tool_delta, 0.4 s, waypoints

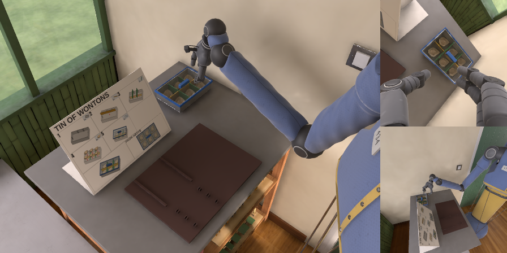R 31 974 1183, -22 94 28, 0 -28 96, 60, tips 0 -42 177, 15 40 178, -15 40 178. Base. Camera 1171, 0 74 67, 100 0 0

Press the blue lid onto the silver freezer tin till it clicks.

done
